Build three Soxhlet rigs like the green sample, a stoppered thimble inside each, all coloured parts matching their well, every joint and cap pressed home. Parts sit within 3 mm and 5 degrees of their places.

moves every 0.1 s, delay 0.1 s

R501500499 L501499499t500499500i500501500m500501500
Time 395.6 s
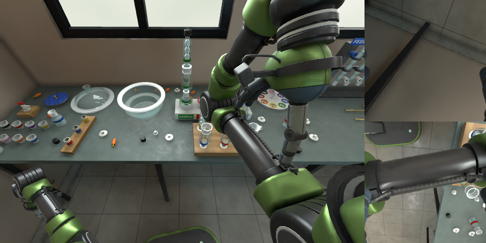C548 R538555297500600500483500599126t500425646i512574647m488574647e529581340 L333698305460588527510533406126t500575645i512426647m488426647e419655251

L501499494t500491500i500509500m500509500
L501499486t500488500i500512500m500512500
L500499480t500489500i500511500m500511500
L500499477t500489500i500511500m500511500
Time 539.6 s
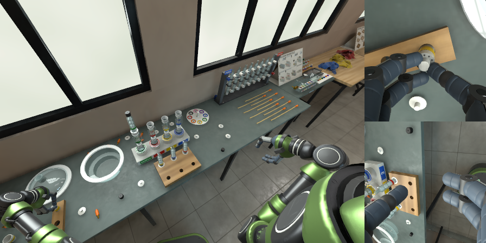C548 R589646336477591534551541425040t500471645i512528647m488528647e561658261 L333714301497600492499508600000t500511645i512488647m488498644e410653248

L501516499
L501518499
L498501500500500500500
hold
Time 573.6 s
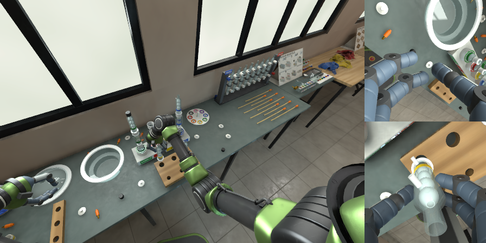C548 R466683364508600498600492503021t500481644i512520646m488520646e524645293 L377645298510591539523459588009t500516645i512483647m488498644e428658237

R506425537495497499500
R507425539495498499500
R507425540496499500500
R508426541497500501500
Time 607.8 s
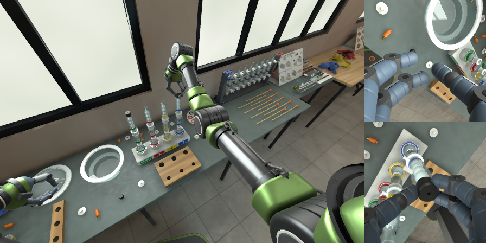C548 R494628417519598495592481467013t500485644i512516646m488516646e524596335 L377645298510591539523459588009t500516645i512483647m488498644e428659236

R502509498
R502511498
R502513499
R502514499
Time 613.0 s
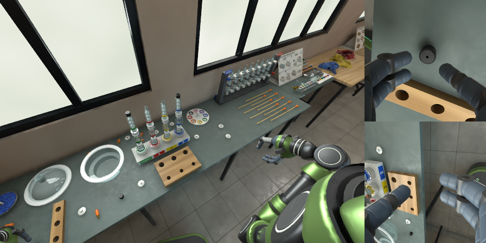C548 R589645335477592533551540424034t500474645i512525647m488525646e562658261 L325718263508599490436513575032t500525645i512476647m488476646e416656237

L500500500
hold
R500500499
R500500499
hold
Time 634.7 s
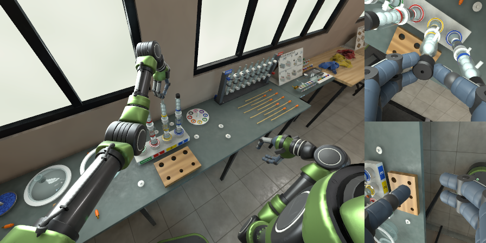C548 R589646334477592533551540424034t500474645i512525647m488525646e562658260 L474620406493599490557512581013t500516643i512485646m488485646e455596319

L499504498498500502500
L499506498497500502500
L499506498497500502500
L499507498
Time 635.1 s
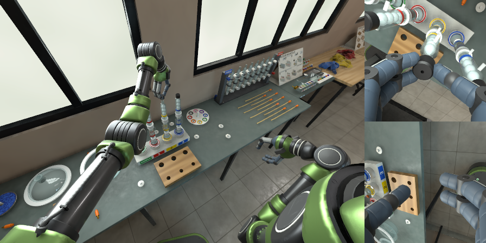C548 R589646334477592533551540424034t500474645i512525647m488525646e562658260 L474621406491599487557515581013t500516643i512485646m488485646e455595319

L499506498498500501500
L499507498
L499506498
L499507498
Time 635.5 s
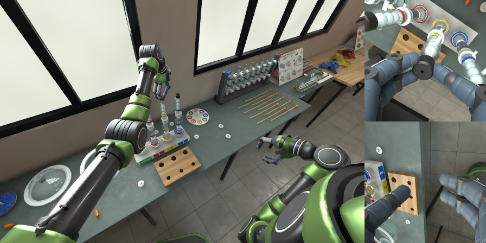C548 R589646334477592533551540424034t500474645i512525647m488525646e562658260 L474623406490598485556518581013t500516643i512485646m488485646e456594319

L499507498
L499507499
L499506499
L499506498
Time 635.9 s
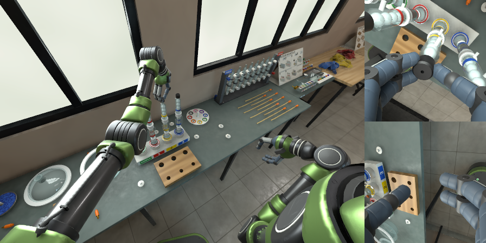C548 R589646334477592533551540424034t500474645i512525647m488525646e561658260 L474626406490598485556518581013t500516643i512485646m488485646e456595319

L499506498
L499506498
L499507498t500472486i500529484m500528485
L499507498
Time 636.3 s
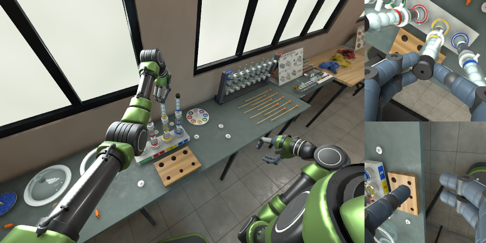C548 R589646334477592533551540424034t500474645i512525647m488525646e562658260 L474628406490598485556518581013t500516643i512485646m488485646e456596318

L499507498
L499509498
L499511498
L499513499
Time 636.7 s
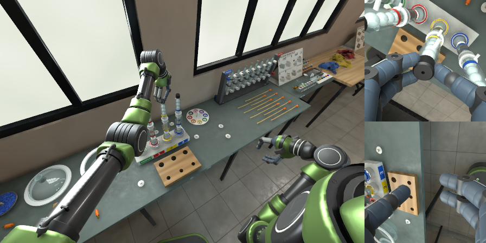C548 R589646335477592533551540424034t500474645i512525647m488525646e561658260 L474629406490598486556517581013t500516644i512486646m488486645e456597319

L498514498
L498515498t500469482i500527487m500525488
L498515498
L499500500499500500500
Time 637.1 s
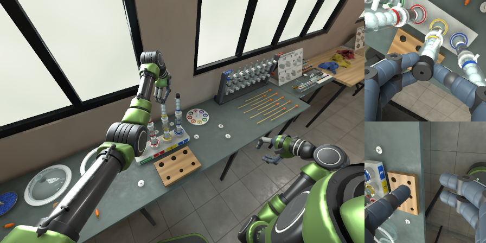C548 R589646335477591533551540424034t500474645i512525647m488525646e561659261 L474629407490599486556517581013t500515643i512485646m488485645e455597319

L498500499
hold
hold
hold
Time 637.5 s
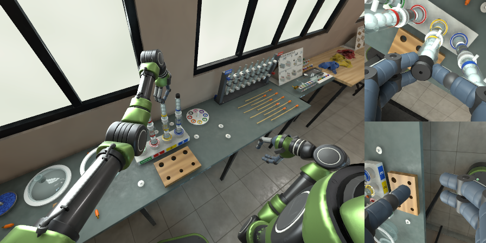C548 R589646335477592533551540424034t500474645i512525647m488525646e562658260 L474629406490598486556517581013t500514642i512484646m488485646e456597318

hold
hold
hold
L499500498499500500500t500479490i500521491m500519492
L499499497t500494498i500506498m500506498
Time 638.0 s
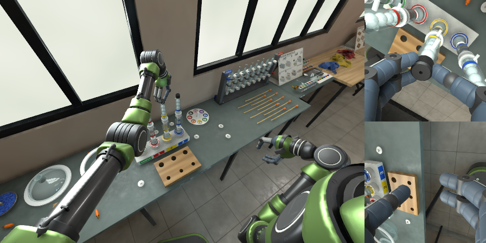C548 R589646335477592533551540424034t500474645i512525647m488525646e561658260 L474629406490598486556517581013t500514642i512484646m488484646e455597318

Lt500501500i500499500m500499500
L499497497t500502500i500498500m500498500
L499490498t500502500i500497500m500497500
L498481498t500504500i500496500m500496500
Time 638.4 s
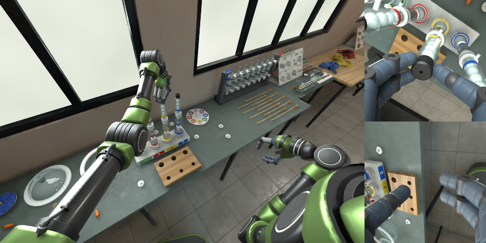C548 R589646334477592533551540424034t500474645i512525647m488525646e562658260 L474629406490598485556518581018t500517643i512482647m488482646e456597318

L497471495502500499500t500508502i500493500m500493500
L494466489503501498500t500508502i500495500m500495500
L489471477503502498500t500505502
L482481464503503497500
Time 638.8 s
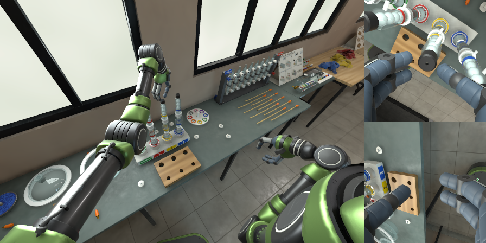C548 R589646334477592533551540424034t500474645i512525647m488525646e561658260 L473622405491599486557517581031t500524644i512476647m488476646e455596319

L475497450
L469511441501503499500
L465524436
L463534435499502501500
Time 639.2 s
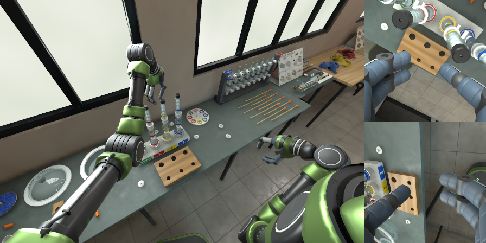C548 R589646334477592533551540424034t500474645i512525647m488525646e562658260 L467618392493599490559513580033t500526645i512475647m488475646e451610313

L460541437
L459544439498499501500
L457546441498497501500
L457546443498496501500
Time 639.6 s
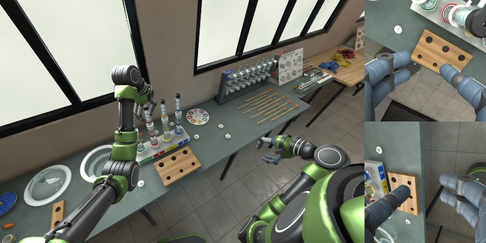C548 R589646334477592533551540424034t500474645i512525647m488525646e562658260 L455630373492599490560513579033t500526645i512475647m488475646e445629300

L460543447498495501500
L463538452498496501500
L471530462497498502500
L479521472497500502500
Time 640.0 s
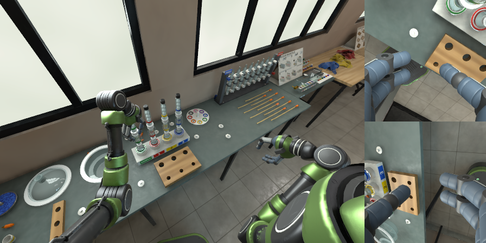C548 R589646335477592533551540424034t500474645i512525647m488525646e562658260 L442644357492599488557515581033t500526645i512475647m488475646e439643284

L489512484
hold
L498501497499500500500
L499500498
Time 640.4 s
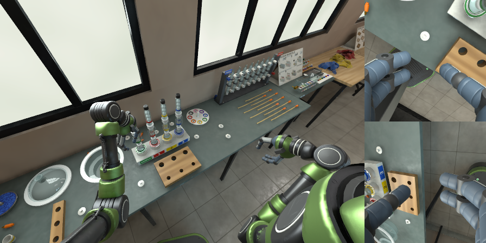C548 R589646335477592533551540424034t500474645i512525647m488525646e562658260 L437649350490598485556518581033t500526645i512475647m488475646e438647278

hold
hold
hold
hold
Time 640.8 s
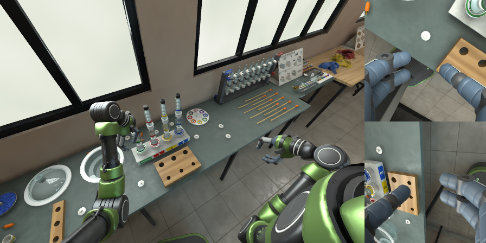C548 R589646335477592533551540424034t500474645i512525647m488525646e562658260 L437649350490598485556518581033t500526645i512475647m488475646e437647278

hold
L500499499
hold
L500499499
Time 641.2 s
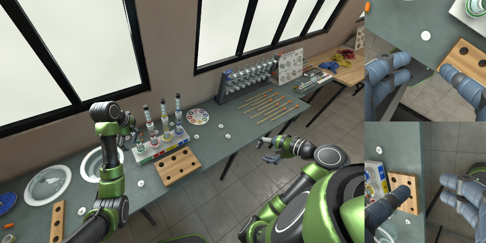C548 R589646335477592533551540424034t500474645i512525647m488525646e562658260 L437649350490598485556518581033t500526645i512475647m488475646e437647278

hold
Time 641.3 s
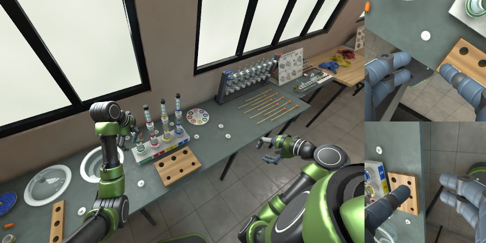C548 R589646335477592533551540424034t500474645i512525647m488525646e562658260 L437649350490598485556518581033t500526645i512475647m488475646e437647278

L500500499
hold
hold
hold
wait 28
done
